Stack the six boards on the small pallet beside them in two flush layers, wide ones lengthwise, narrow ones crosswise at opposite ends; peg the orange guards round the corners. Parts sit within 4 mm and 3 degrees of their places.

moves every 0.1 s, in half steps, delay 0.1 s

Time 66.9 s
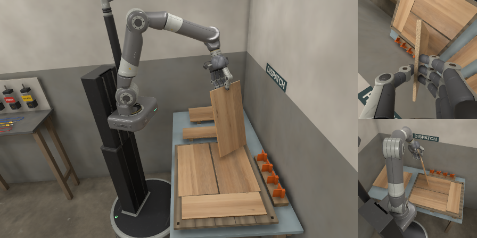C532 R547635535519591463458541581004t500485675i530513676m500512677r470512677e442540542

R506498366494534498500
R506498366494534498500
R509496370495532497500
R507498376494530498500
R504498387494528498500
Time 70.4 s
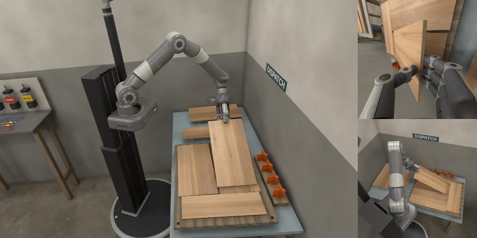C532 R549705554500577436499564577002t500489672i530516678m500515678r470515679e486581571

R499612538496500499500
R498600528497500498500
R499586519498500499500
R500568510t500515494i500482492m500480490r500481491
R500554507503498499500
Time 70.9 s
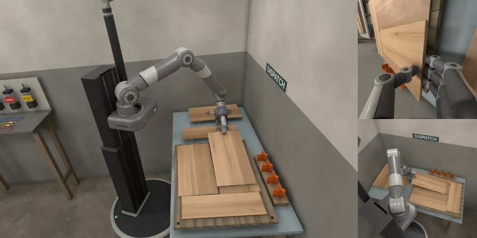C532 R549731561500572431500569572003t500490671i530518679m500517680r470517679e493604581

R499540504503498499500
R501528503
R502514501t500514495m500478489r500479490
hold
R500500500513500499500t500513496
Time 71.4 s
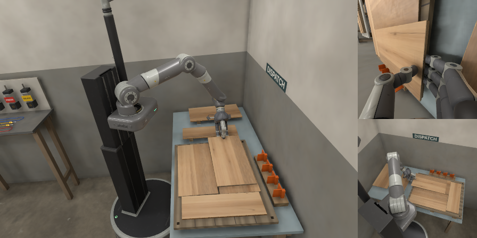C532 R549737561500570429500571570004t500490670i530518679m500517680r470517680e493611583

hold
R500500500514498500500
hold
Rt500512496i500480490m500477488
R503500499504500501500t500509498i500484493m500483493r500483493
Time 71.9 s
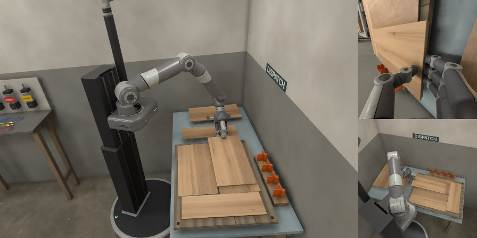C532 R549737561501572431499569572005t500490671i530518679m500518680r470518680e493609582

R501500498507500500500t500503499i500495498m500494498r500494498
R501502496516500498500t500499500i500501500m500501500r500501500
R502498494520500499500t500498500i500502500m500502500r500502500
R500498493519500501500t500497500i500503499m500503499r500503499
R502498494514500500500t500496500i500503499m500503499r500503499
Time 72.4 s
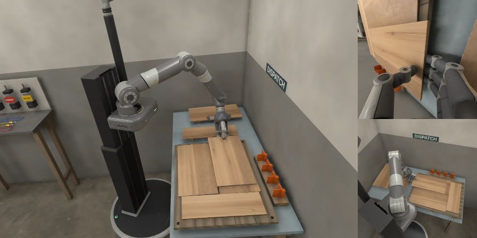C532 R549738561501577436499564577011t500487671i530522680m500522681r470522681e494606578

R499498494514500500500t500482503i500511498m500512497r500512497
R501498496514500500500t500467505i500516498m500520497r500520497
R500498493512500501500t500468504i500520497m500524496r500524496
R501498496512500501500t500481502i500520497m500520497r500520497
R499500494512500501500i500510500m500507500r500507500
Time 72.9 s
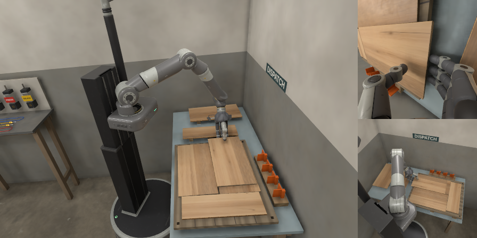C532 R549738560501584445499555584066t500457675i530543677m500546676r470546677e496600571

R500502493512500501500i500501501m500498501r500498501
R500500493512500501500t500499501i500495502m500494502r500494502
R499500494512502501500i500495501m500495501r500495501
R499500494510502500500
R500498500510500500500
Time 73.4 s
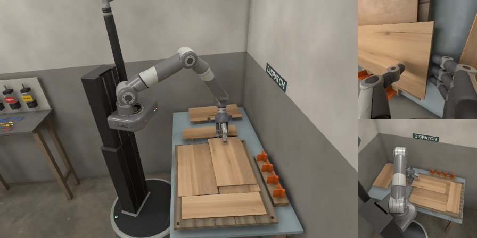C532 R549738558500589454500546589065t500455676i530543678m500543678r470543678e496597565

R500492507510500500500r500499500
R499484509514500500500
R499480504519500501500
R501482491519500501500
R500488476516500501500
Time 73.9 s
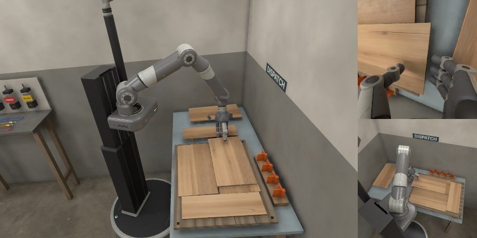C532 R549734559500595468499532595065t500455676i530543678m500543678r470543678e496590555

R502494465510500500500
R500500457
R499502451i500499500m500499500
R499502451
R500502461
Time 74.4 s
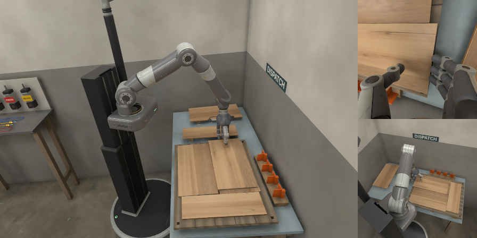C532 R549734547501596472500528596065t500455676i530543678m500543678r470543678e495587546

R499502473r500499500
R499502480
R499502480
R500502476i500498499
R501502467m500498500r500498500
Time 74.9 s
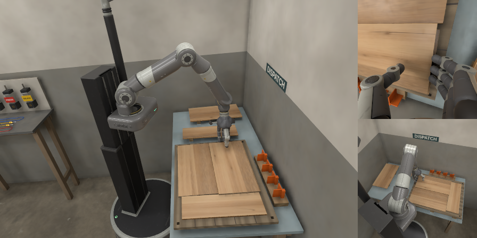C532 R549734541501596472500528596065t500455676i530543678m500543678r470543678e495586543

R501502450
R500502432
R500502418i500499500
R501502416i500499501m500499501
R501502431
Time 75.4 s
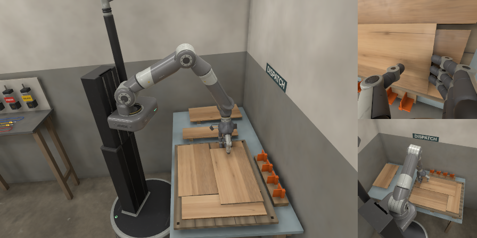C532 R549734524501596472500528596064t500455676i530542678m500542678r470542678e495585533

R499500448i500500501
R499500466m500499500
R501500477
R502500487
hold
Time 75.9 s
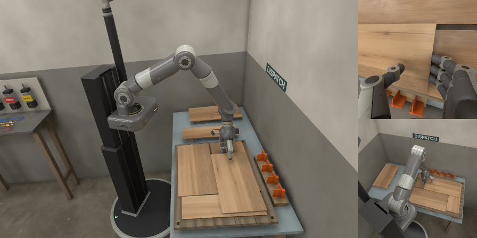C532 R549734515500596472500528596064t500455676i530542678m500543679r470542678e494585528

Rm500499499
hold
hold
Rr500500501
Rm500501500
hold
Rr500500499
Rr500500499
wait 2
R499498512t500509500i500491500m500492500r500491500
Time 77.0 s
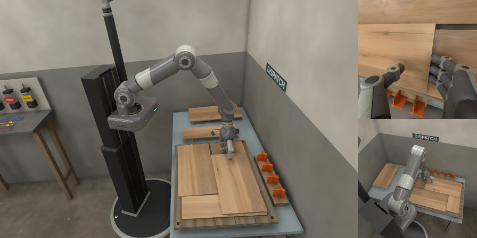C532 R549734515501596471500529596064t500455676i530542678m500542678r470542678e494585529

R500492522t500512500i500487500m500488500r500488500
R499470526t500512499i500487499m500488500r500488500
R496448527499498502500t500513499i500493499m500488500r500489500
R487432537497492501500t500506500i500494500m500495500r500495500
R476432556496484499500t500505500i500496500m500496500r500495500
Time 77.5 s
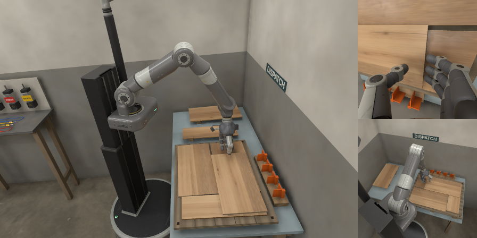C532 R549726521501596471498529596037t500468676i530529678m500528678r470528678e490578533

R459460588491472499500i500499500m500499500r500499500
R445492613488464499500t500510497i500496499m500494499r500494499
R440508624487462498500t500503500i500498500m500499500r500499500
R440508624487462498500t500509498i500494499m500496499r500495499
R440506624488460497500t500497501i500500501m500501500r500501500
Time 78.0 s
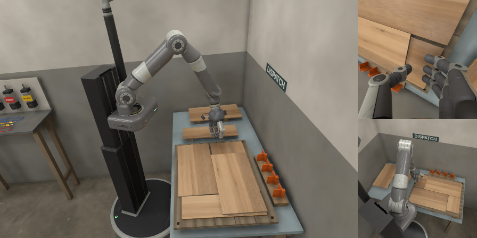C532 R536719549513592464471538588025t500475675i530524678m500524677r470524678e482569556

R438506623489460495500t500497501
R438506623489462495500
R441506622490462493500i500501500m500501501e460506587
R439508621491460492500e458510583
R439508621491460492500e453514584
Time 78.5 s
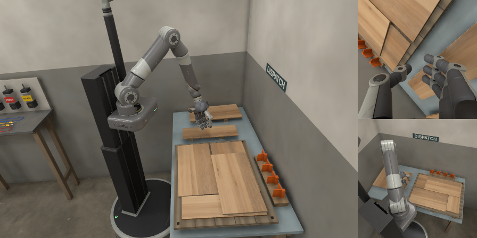C532 R520721583532587463444549567028t500473676i530524678m500525678r470524678e471570582

R439506621491462492500
R439506621492462490500
R438506620492460490500
R439506621495460489500
R441506619495460489500
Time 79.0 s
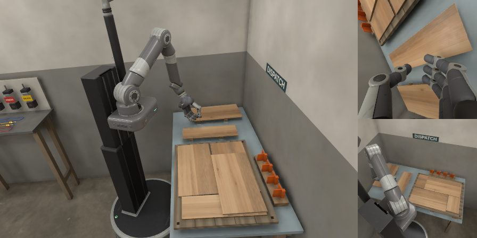C532 R502723620554580473428560535029t500473676i530524678m500525678r470524678e456575603

R441506619496460488500
R441506619498460489500
R442508618498460489500
R447514607499464487500
R454522592501470488500
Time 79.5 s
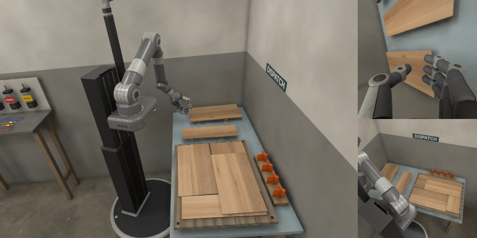C532 R488725650567574492427568508029t500473676i530524678m500525678r470524678e439584618

R472542556502480494500
R490558522501490498500
R499552504
R500532500
R499514497
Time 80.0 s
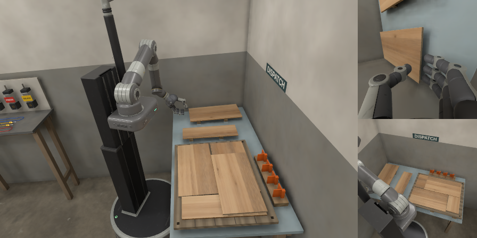C532 R483736661571571500429571499029t500473676i530524678m500525678r470524678e435596625

hold
hold
hold
hold
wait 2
R504508501
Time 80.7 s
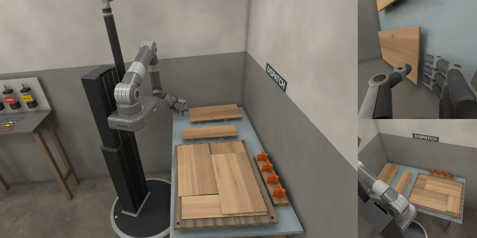C532 R483737661571571500429571500029t500473676i530524678m500525678r470524678e435596625

R512520501500498500500
R522538500500496500500
R530548501
R538540501502498501500
R542524502
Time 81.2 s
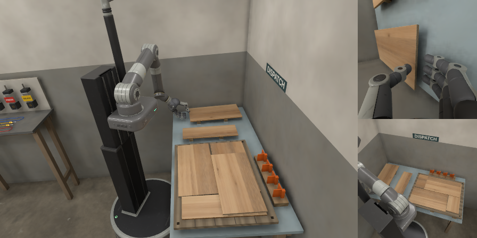C532 R488746661571571501429571498029t500473676i530524678m500525678r470524678e439604627

R539510500500498500500
R530502499
R523498501
R518498502
R510498500
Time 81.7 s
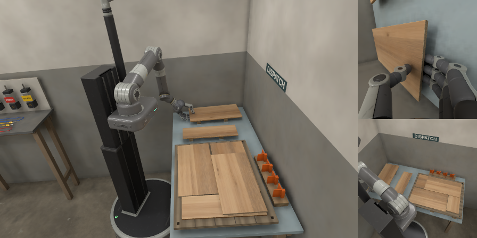C532 R497748661571571502429571498029t500473676i530524678m500525678r470524678e443606626

hold
hold
R500500500
Rt500504500i500495500m500495500r500497500
Rr500496500
Rt500505500i500495500m500495500
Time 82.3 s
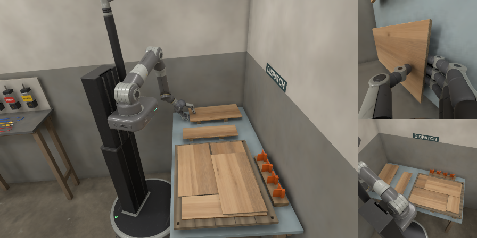C532 R498748661571571502429571498026t500474676i530523678m500523678r470523678e443606626

Rt500504500i500495500m500494500r500496500
Rt500504500i500495500m500495500r500496500
Rt500504501i500494500m500494500
Rt500499500i500500499m500500499r500496500
Rt500505498i500496498m500496498r500498499
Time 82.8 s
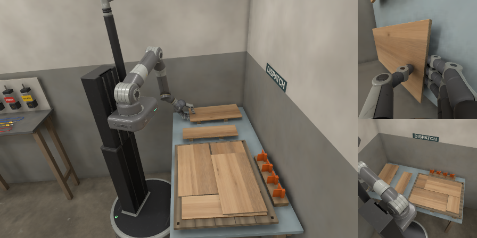C532 R498748661571571502429571498016t500478676i530518679m500518679r470518678e443606626

Rt500516493i500491496m500491496r500493497
Rt500526488i500485494m500485494r500488495
Rt500527487i500483494m500483494r500486495
Rt500523489i500483493m500483493r500486494
Rt500520490i500482493m500482493r500485494
Rt500520491
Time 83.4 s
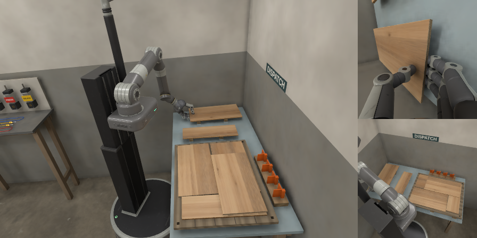C532 R498748661572570502430572498008t500485673i530517678m500517678r470518678e442607627

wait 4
R498502499
hold
hold
hold
R498492499t500519492r500485494
R498478499
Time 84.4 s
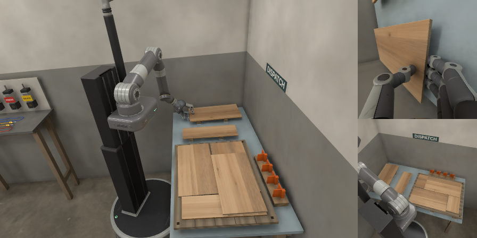C532 R498748661572569502431572498008t500485673i530516678m500516678r470517678e442606627

R498458499
R503438499501500506500
R516420501
R530404501
R543392500
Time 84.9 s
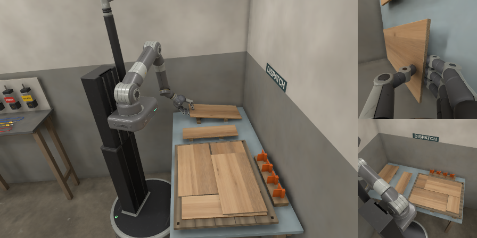C532 R500732661571571503429571498005t500486673i530514678m500514678r470515677e443590620

R550382501e519416440
R558376501
R562376501
R567382502499500502500
R571386502t500520491i500486494m500485494r500488495
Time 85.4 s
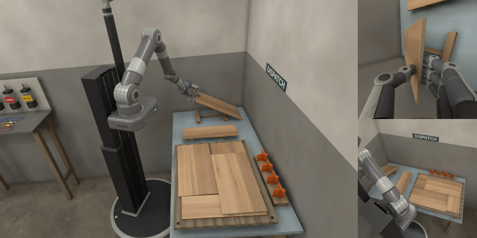C532 R517697662570572503428570498003t500486674i530512677m500512677r470513676e447569603

R574394502498500506500
R575402503499500509500
R575412503499500512500
R571422502499500512500t500522489m500487495r500490496
R564434502499500512500
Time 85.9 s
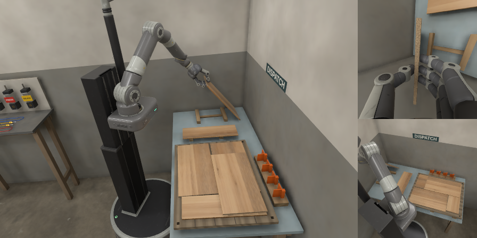C532 R535674663563577502423563498003t500484675i530511677m500511677r470511675e454562589

R557444502500500510500
R548454501500500507500
R539458500500498507500
R526444501499498504500
R517424500501500503500t500524488i500488495m500488495r500491497
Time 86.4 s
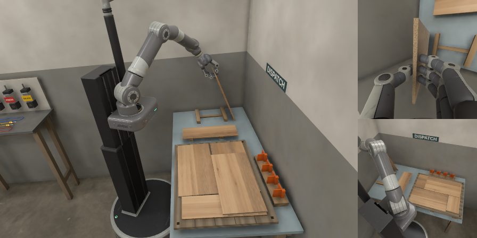C532 R549661663555584502416555497004t500484675i530511676m500511677r470511675e461564585

R509410501
R505406496500502500500
R497412476500506500500
R488422451500512500500
R474450414500520500500
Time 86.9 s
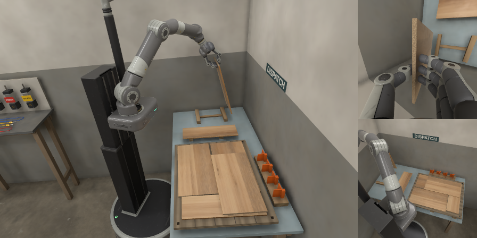C532 R550636658552585500415552501004t500483676i530511676m500511677r470512676e457557579

R464480386500528500500t500525487i500489496
R460496374499532502500
R460500374499534502500
R461500372497534501500
R460500374497534501500
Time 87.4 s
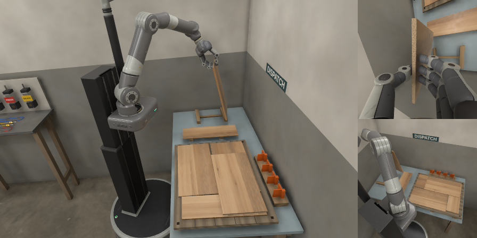C532 R540634628549586487417551523005t500483676i530511676m500511677r470512676e444545563

R460500371500534500500
R460500371500534500500
R460500374499532502500
R460500374499532502500
R461500372499534502500
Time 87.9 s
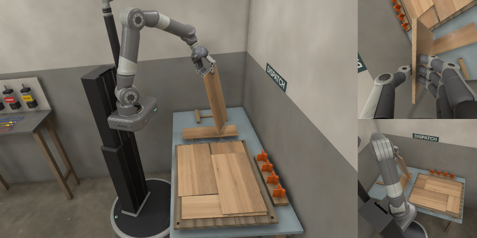C532 R528635589541587473429550550005t500483676i530510676m500511677r470512676e429538550

R461500372499534502500t500526486i500490496
R461500372499534502500
R461500372497534501500
R461500372497534501500
R461500372500534500500
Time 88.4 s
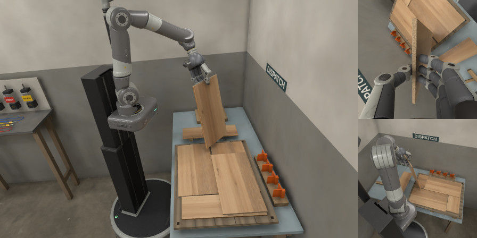C532 R519636558531588463445548568005t500484676i530511676m500511677r470512676e415535542

R461498372500532500500
R460498371499532502500
R461500372497534501500
R463500373497534501500
R463498373499532502500
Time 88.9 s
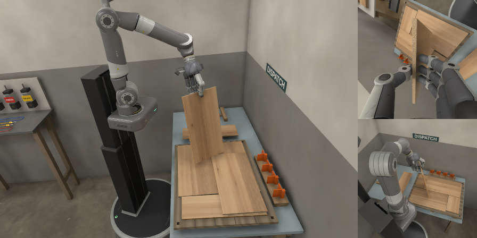C532 R508636522518588457468547583004t500484676i530510676m500511677r470512676e406535537

R461500372499532502500
R464500379498532499500
R468498391498528499500
R474498410497522501500
R481498429497518501500
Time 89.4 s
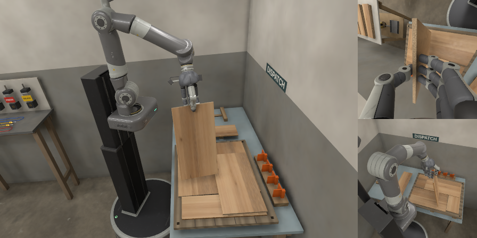C532 R497637488504589455494545589004t500484675i530511676m500511677r470512676e405535536

R488498453497512501500
R494496474496506499500
R498496489496504499500
hold
R500496500
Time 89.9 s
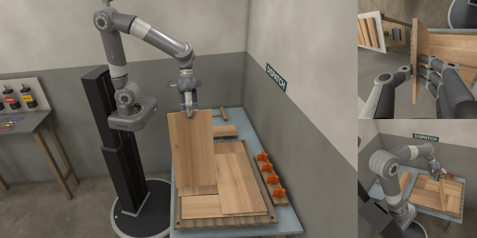C532 R495637481501589454500546589004t500484675i530511676m500511677r470512676e408535536

hold
R499496502497498501500
Rt500526485i500491496m500488495
R500502500
R502512497
